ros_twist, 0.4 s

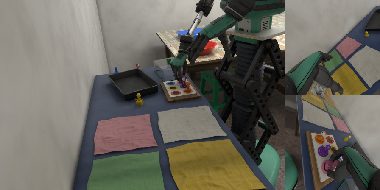R 257 -221 55, 0 -1 -100, 90 43 0, 27, tips 15 24 124, 23 66 125, 6 66 125, -10 43 56, -22 42 51. L 481 296 349, 1 -1 -100, -87 49 -1, 96, tips 15 12 123, 21 -106 124, 4 -106 125, -13 -107 122, -28 -104 102. Base. Camera 968 875 608, -34 -83 -44, -89 43 -11

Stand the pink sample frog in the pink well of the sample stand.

right_twist: {linear: {x: -0.001, y: 0.000, z: -0.009}, angular: {x: 0.00, y: 0.00, z: 0.00}}
right_gripper: {position: 0.012}
right_thumb: {thumb_x: -0.002, thumb_y: -0.002, thumb_z: 0.002}
right_index: {index_x: 0.000, index_y: 0.000, index_z: 0.000}
right_middle: {middle_x: 0.000, middle_y: -0.003, middle_z: -0.001}
right_ring: {ring_x: 0.000, ring_y: 0.000, ring_z: 0.000}
right_little: {little_x: 0.000, little_y: 0.000, little_z: 0.000}
left_twist: {linear: {x: 0.000, y: 0.000, z: 0.000}, angular: {x: 0.00, y: 0.00, z: 0.00}}
left_gripper: {position: 0.096}
left_thumb: {thumb_x: 0.000, thumb_y: 0.000, thumb_z: 0.000}
left_index: {index_x: 0.000, index_y: 0.000, index_z: 0.000}
left_middle: {middle_x: 0.000, middle_y: 0.000, middle_z: 0.000}
left_ring: {ring_x: 0.000, ring_y: 0.000, ring_z: 0.000}
left_little: {little_x: 0.000, little_y: 0.000, little_z: 0.000}
cmd_vel: {linear: {x: 0.000, y: 0.000}, angular: {z: 0.000}}
